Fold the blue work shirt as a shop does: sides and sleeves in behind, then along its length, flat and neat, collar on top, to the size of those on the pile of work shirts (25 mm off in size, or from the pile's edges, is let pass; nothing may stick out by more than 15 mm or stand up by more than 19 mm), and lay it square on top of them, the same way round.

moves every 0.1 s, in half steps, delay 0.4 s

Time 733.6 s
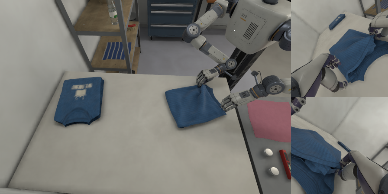C558 R589706399451585481420447471000t515538625i522551626m506549626r488547622l472549609e571649462 L617690350495600496600506507057t515489624i521417626m504417625r488417621l472415609e724631335

Rt500482501i502514498m500513500r501509500l501508499
Rt500493500i500505499m500506500r501505500l501503499
Rt500499500
hold
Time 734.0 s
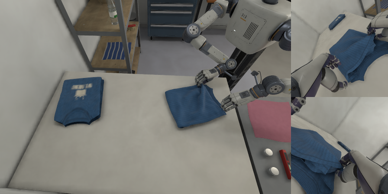C558 R589706399451585481420447471018t515531624i521564626m504563625r487565622l472568610e571650462 L617690350495600496600506507057t515489624i521417626m504417625r488417621l472415609e724631335

Rt500501500
hold
Rt500501500i500501500r500496500l500497500
Rt500505499i500498500m500499500r500495500l500495500
Rt501510498i500496499m500497499
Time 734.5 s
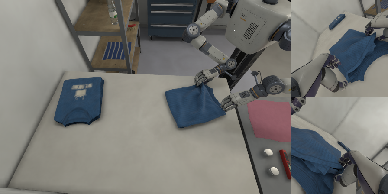C558 R589706399451585481420447471030t515524624i521569625m504570625r488570622l472571609e571650462 L617690350495600496600506507057t515489624i521417626m504417625r488417621l472415609e724631335

hold
Rr500499500l500499500
Rt500499500r500499500l500499500
Rt499497501i500501501m500500501r500499500l500499500
R502498500t499494502i500503501m500502501r500502500l500502501e501494496
R504494503t499488502i500509501m500509501r500510501l500509501e502484492 L500500500500498500500
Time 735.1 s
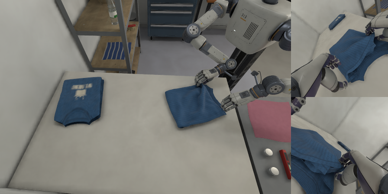C558 R589706399451585481420447471017t516534622i521566624m504567624r488565622l472566609e571650462 L617690350495600496600506507057t515489624i521417626m504417625r488417621l472415609e724631335

R505490503500502498500t499482501i500514500m500514500r500517500l500516500e500476490 L500500500502498500500
R506488501501502496500t500484500i500513500m500513500r500514500l501513499e500476490 L500502500
R508488502r500510499l501509499e500476490 L500502500502498498500
R509484504503500496500l500505500e500474492 L500502500502496498500
R511482504503500495500r500502500e502472490 L500502500502496500500
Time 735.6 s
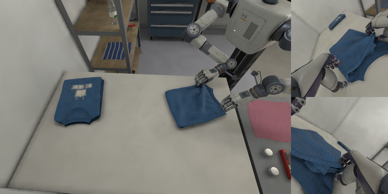C558 R589706400451585481420447471028t515527624i521570625m504570625r488568622l472569610e571648461 L617690350495600496600506507057t515489624i521417626m504417625r488417621l472415609e724630335

R512478502501500494500e502470490 L500502500504498501500
R514478503504498491500e496482501 L500502500504498501500
R512476500507496485500e487482512
R510476502511496478500e482478519 L500502500500496500500
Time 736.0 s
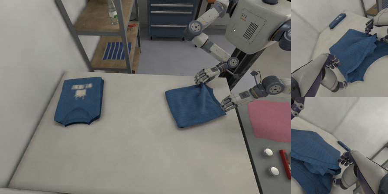C558 R591703400453586483419450471056t515512624i521582625m504583625r488583622l473584609e571643459 L617690350495600498599505509057t515489624i521417626m504417625r488417621l472415609e723631335

R508476502512494472500e479474524
R510478500512492472500e476482530
R509480498511492474500e480488527 L500500500500498500500
R507484497509494477500 L500502500
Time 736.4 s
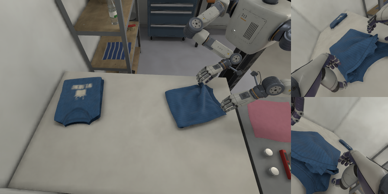C558 R594698401460590485416457468057t515511624i521583625m504583625r488584622l472585610e570638459 L617690350495600500599505511057t515489624i521417626m504417625r488417621l472415609e724631335

R506486499508494481500
R506490499508496483500 L500500500500498500500
R504490499505496485500 L500500500
hold
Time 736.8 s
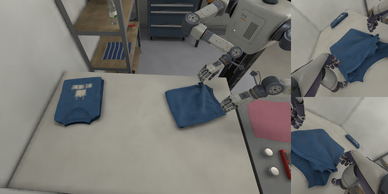C558 R597694401479597491411477461057t515511624i521583625m504583625r488584622l472585610e566634465 L617691350495600500599505513057t515489624i521417626m504417625r488417621l472415609e724631335

hold
hold
R491500496501502494500
R479500492502502490500
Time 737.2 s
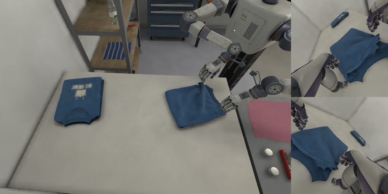C558 R598691401492600496410491457057t515511624i521583625m504583625r488584622l472585610e563633468 L617691350495600500599505514057t515489624i521417626m504417625r488417621l472415609e724631335

R475502491502502488500
R475504493502504488500
R477504491502504488500
R479504492500502488500
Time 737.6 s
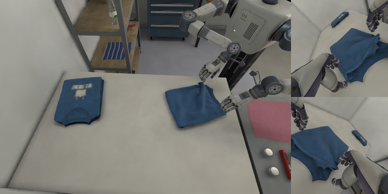C558 R598691401495600497410494457057t515511624i521583625m504583625r488584622l472585610e563633469 L617691350495600500599505514057t515489624i521417626m504417625r488417621l472415609e724631335

R479504492500502488500
R479506492500504488500e493500515
R483508492503504486500
R485510495503504486500
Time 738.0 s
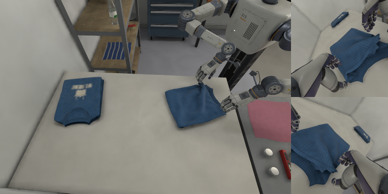C558 R593692399504600499409503459057t515511624i521583625m504583625r488584622l472585610e561634473 L617691350495600500599505514057t515489624i521417626m504417625r488417621l472415609e724631335

R487510495501504486500
R487510495501504486500
R491514496500504488500
R494520499500504492500
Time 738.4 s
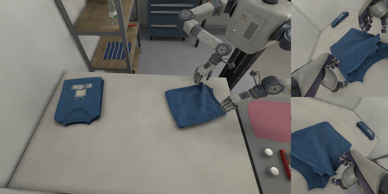C558 R589693397515599500409513461057t515511624i521583625m504583625r488584622l472585610e559636477 L617691350495600499599505514057t515489624i521417626m504417625r488417621l472415609e724631335

R496524497499504494500
R496526499499504494500
R496526499500504492500
R498522500499504494500
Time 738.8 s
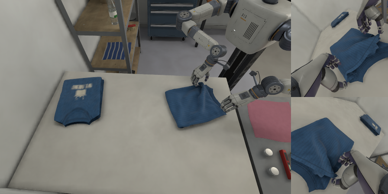C558 R587696396524597500409523464057t515511624i521583625m504583625r488584622l472585610e559639479 L617691350495600500599505514057t515489624i521417626m504417625r488417621l472415609e724631335

R506516501501502496500
R514512503
R523508507
R527506509
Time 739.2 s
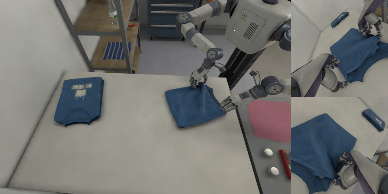C558 R586701396529596499410527467057t515511624i521583625m504583625r488584622l472585610e559642480 L617691350495600500599505514057t515489624i521417626m504417625r488417621l472415609e724631335

R529506510
R529506508e504502493
R529504508e504498491
R527500508
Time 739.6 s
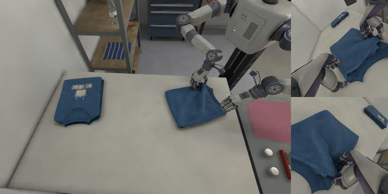C558 R589704397530595499410528467057t515511624i521583625m504583625r488584622l472585610e559644480 L617691350495600500599505514057t515489624i521417626m504417625r488417621l472415609e724631335

R525500507
R525502507
R525502507
R523500507
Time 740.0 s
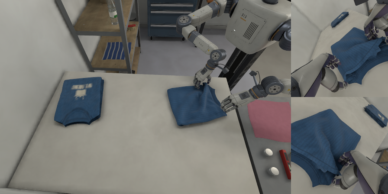C558 R595705398530595499410528468057t515511624i521583625m504583625r488584622l472585610e560645478 L617691350495600500599505514057t515489624i521417626m504417625r488417621l472415609e723631335

R521500506
R521502506
R521502506
R521500506
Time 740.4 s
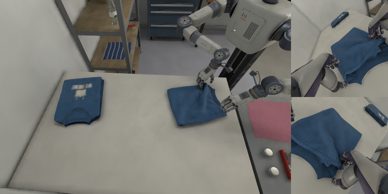C558 R601705400530595499410528467057t515511624i521583625m504583625r488584622l472585610e561646477 L617691350495600500599505514057t515489624i521417626m504417625r488417621l472415609e723631335

R519500506
R518502504
R516502503
R514500503
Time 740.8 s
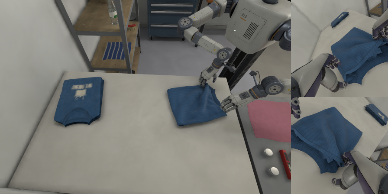C558 R606705402530595499410528467057t515511624i521583625m504583625r488584622l472585610e562647475 L617691350495600500599505514057t515489624i521417626m504417625r488417621l472415609e723631335

R512494502
R511490504
R509486504i500500501e499490496
R508484502e499486494
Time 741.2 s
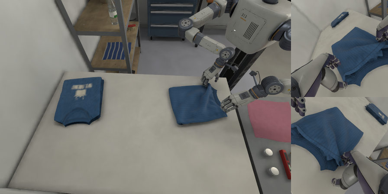C558 R609705402530595499410528467057t515511624i521583625m504583625r488584622l472585610e563648474 L617691350495600500599505514057t515489624i521417626m504417625r488417621l472415609e723631335

R508482502
R506482501i500500499
R502488500
hold
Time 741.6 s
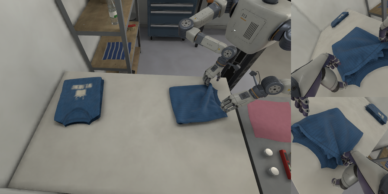C558 R612703403530595499410528467057t515511624i521583625m504583625r488584622l472585610e563647473 L617691350495600500599505514057t515489624i521417626m504417625r488417621l472415609e723631335

hold
hold
R496498499499498504500
R491494496498496510500
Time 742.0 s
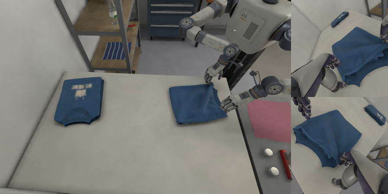C558 R613700403530595499410528468057t515511624i521583625m504583625r488584622l472585610e563645472 L617691350495600500599505514057t515489624i521417626m504417625r488417621l472415609e723631335

R485488495499494516500
R481486494498492520500
R476484495497492524500
R475484495499492526500
R475484493499492526500
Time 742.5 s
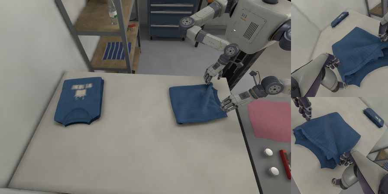C558 R611699403526597499409524465057t515511624i521583625m504583625r488584622l472585610e563644472 L617691350495600500599505514057t515489624i521417626m504417625r488417621l472415609e723631335

R479488494500492522500
R485490495498494518500
R486492497499496514500
hold
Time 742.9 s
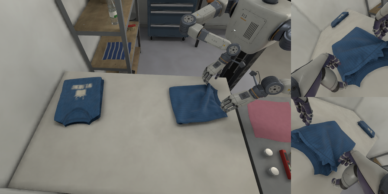C558 R605695402505600498409504459057t515511624i521583625m504583625r488584622l472585610e564637468 L617691350495600500599505514057t515489624i521417626m504417625r488417621l472415609e723631335

hold
R500500500
hold
Rt500498500i500501500m500501500r500501500l500502500 L500502500t500501500i500499500m500499500r500499500l500499500
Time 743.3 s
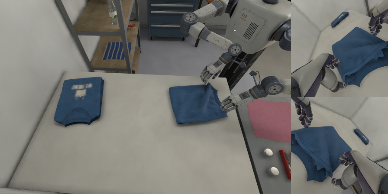C558 R601693401496600498410495456057t515511624i521583625m504583625r488584622l472585610e564635467 L617691350495600500599505514057t515489624i521417626m504417625r488417621l472415609e723631335

R505502497500504500500e506494489 L500506498502506498500
R509504494500508500500e512502482 L501508496504512499500l500499500
R514504491500512502500m500501500e512516482 L499510494506516501500
R516504491500514500500e518530479 L499512494506518501500
R516508491500518500500e523542478 L501516494508522500500
R517512489500520500500 L501518494511526498500
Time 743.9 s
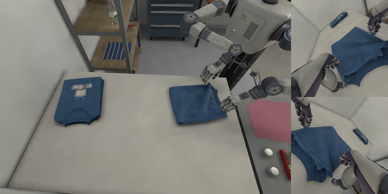C558 R602694400496600498409495458059t515509624i521584625m504584625r488584622l472588610e565634466 L617692350495600501599504511058t515490624i521417626m504416625r488416621l472414609e723631335

R517514489500522500500 L500522492513530498500
R517516489500524502500 L500524492512532500500e481506492
R512518492500520502500 L499526496508520502500e485504495
R507520497500514500500 L498524498e491502496
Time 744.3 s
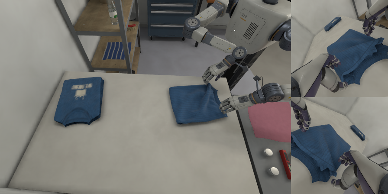C558 R606696398495600498405495470060t515509624i521584625m504584625r488584622l472588610e570642460 L617695348496600508600504494058t515490624i521416626m504416625r488416621l472413609e723631335

R504522501 L502526502
R502524500e507528504 L500524500
R502524498e507532506 L500524500
R502524498e507530506 L500520500
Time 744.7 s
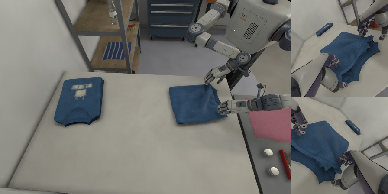C558 R608699396494600499401494484060t515509624i521584625m504585625r488584622l472587610e574645456 L617700347498599515598505480058t515490624i521416626m504416625r488416621l472413609e720632334

R500522500e507528506 L500518500
R500518502e505524507 L500514498
R500516500e505524507 L500512500
R500512500e505520505 L500510500
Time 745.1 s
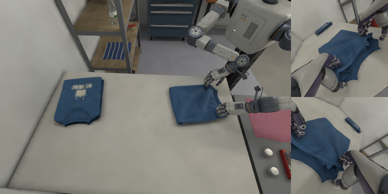C558 R609705396495600499401495485060t515509624i521584625m504585625r488584622l472587610e576652457 L617706348498599515598505480058t515490624i521416626m504416625r488416621l472413609e719634333

R500508500
hold
hold
Lr500499500
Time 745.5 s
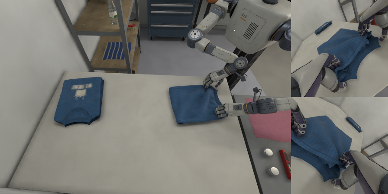C558 R609708396495600499401495485060t515509624i521584625m504585625r488584622l472587610e577656458 L617708348498599514598505480058t515490624i521416626m504416625r488416621l472413609e718634333

hold
R500502500500502500500 L500504500
R500504500 L500506500
R500504500 L500506500
R500504500
R500504500i500500501 L500506500
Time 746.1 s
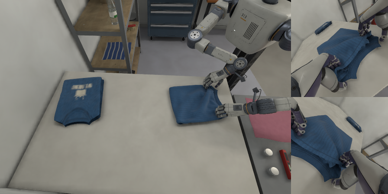C558 R609708396495600499401495485060t515509624i521584625m504585625r488584622l472587610e577658458 L617708347497599514598505480058t515490624i521416626m504416625r488416621l472413609e718634333

R498504500 Lr499499501
R498504500 L500506500
R500504500
R500506500 L500506500m499499501
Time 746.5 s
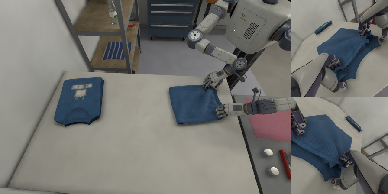C558 R609709397495600499401494486060t515509624i521584625m504585625r488585622l472587610e578658458 L617709347497599514598506480058t515490624i521416626m504416625r488416621l472413609e718634333

L500508500
Li500499499r500499500
Ri500501499
hold
hold
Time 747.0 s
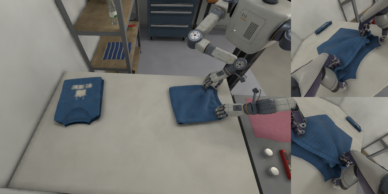C558 R609709397494600499401494486060t515509624i521584626m504585625r488585622l472587610e578658458 L617709348497599514598506480059t515490624i521416626m504416625r487415622l472413609e718634333

Rt500506500i500495500m500495500r500495500l500496500 Lt500495500i500506500m500505500r500505500l500505500
hold
Rt500505500i500494500m500495500r500495500l500497499 Lt500495500i500506501m500505500r500505500l500505500
Rt500504500i500495500m500495500r500495500l500497499 Lt500496500i500505500m500505500r500505500l500505500
Rt500504500i500495500m500495500r500495500l500496500 Lt500496500i500505500r500505500l500505500
Ri500495500m500495500r500495500l500494500 Lt500496500i500505500m500504501r500505500l500505500
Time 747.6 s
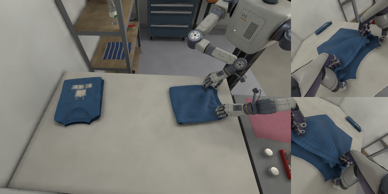C558 R609709397494600499401494486056t515512624i521583625m504583625r488582622l472585610e578658458 L617709348496599514598506480054t515488624i521419625m504418625r487417622l472417609e718635333

R500506498t500504500i500495500m500495500r500494500l500494500 Lt500496500i500505500m500504501r500506500l500505500
Ri500495500m500495500r500494500l500495500 Lt500496500i500505500m500504500l500505500
Rt500504500m500495500r500494500l500494500 Lt500496500i500505500m500505500r500506500l500505500
Rt500504500i500496500m500495500r500494500l500495500 Lt500496500i500505500m500505500r500506500l500505500
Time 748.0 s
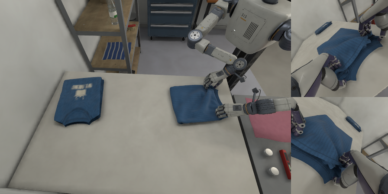C558 R609709397494600499401494486045t515518624i521578625m504577625r488575622l472579609e578658458 L617709348496599514598506480043t515482624i521425625m504423625r487422622l472424609e718635333

Rt500504500i500496500m500495500r500494500l500495500 Lt500496500i500505500r500506500l500505500
R502506500t500504500m500495500r500494500l500495500 Lt500496500i500505500m500504501r500506500l500505500
Rt500504500i500497501m500495500r500494500l500495500 Lt500495500i500505500m500504501r500506499l500505500
Rt500504500i500497501m500495500r500494499l500495500 Lt500495500i500506500m500504501r500507499l501506500
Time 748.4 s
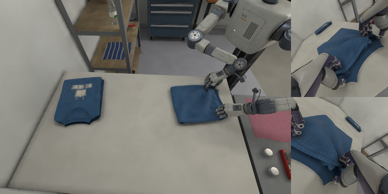C558 R609709396494600499401494486036t515522624i521574625m504572625r488568622l472571609e578658458 L617709348497599514598506480033t515477625i521431625m504428625r487428622l472430609e718635333

Rt500504500i500496500m500494500r500494499l500495500 Lt499495500i500506500m500504501r500506500l501506500
Rt499505500i500494500m500494500r500494500l500495500 Lt499495500i500507500m500505501r500505500l500505500
Rt499505500i500494500m500494499l500495500 Lt500494499i500507499m500505500r500506500l500505500
Rt500505500i500495500m500493499r500495500l501495500 Lt500494500i500508500m500505500r500506500l500505500
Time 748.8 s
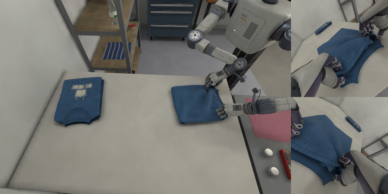C558 R609709397494600499401494486029t515526624i521571626m504569626r488561622l472566609e578658458 L617709348497599514598506480024t516473625i521435626m504432625r487433622l472436609e718635333

R502506498t500505500i500494500r500494500l501495500 Lt500494500i500507500m500505500r501506500l500505500
Rt500506500i500494500m500494500r500494500l500495500 L502508498t499494500i500508499m500505500r501507499l500505500
Rt500506500i500493500m500494500r500495500l500495500 Lt499492499i499509497m500505500r500507499l500505500
Rt500507499i500492499m500494499l500495500 Lt499496499m500505500r500506499
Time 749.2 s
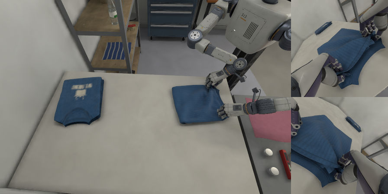C558 R609709397494600499401494486018t515531625i521565626m504563626r488554622l472558609e578658458 L617709348497599514598506480012t516467625i521443626m504438625r487440622l472444609e718635333

Rt500508499i500492499m500493499l500495500 Li499504499m500503500r500506500
R500506500t500508499i499497499m500493499 Lt501479493i499510497m500504498r500506500
Rt500503499m500493499 L503508496t503465485i498517493m501508496l500499500
Rt502519494i499489497m500494497r500501499l500501500 Lt505455476i497523488m501510494
